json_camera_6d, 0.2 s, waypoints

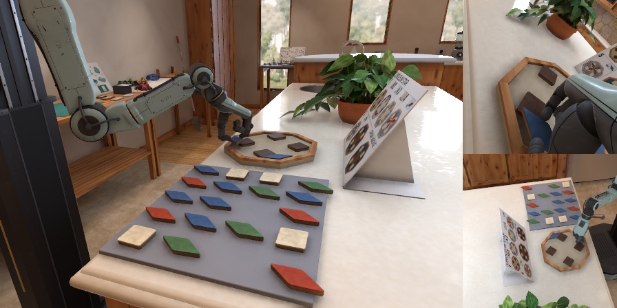R 15 -48 1064, 3 93 35, 90 -18 40, 19, tips 22 30 129, 23 82 131, 8 54 76, -13 52 68. Base. Camera 1297, -3 -93 -36
{"arm": {"position": [0.015, -0.048, 1.064], "rotation": [-0.440, -0.308, 0.844, 0.898, -0.177, 0.403], "gripper": 0.019, "thumb": [0.022, 0.030, 0.129], "index": [0.023, 0.082, 0.131], "middle": [0.008, 0.054, 0.076], "ring": [-0.013, 0.052, 0.068]}, "base": [0.000, 0.000, 0.000]}

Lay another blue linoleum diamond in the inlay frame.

{"arm": {"position": [0.015, -0.047, 1.068], "rotation": [-0.432, -0.313, 0.846, 0.901, -0.178, 0.395], "gripper": 0.003, "thumb": [0.023, 0.037, 0.127], "index": [0.024, 0.075, 0.128], "middle": [0.008, 0.053, 0.077], "ring": [-0.013, 0.051, 0.068]}, "base": [0.000, 0.000, 0.000]}
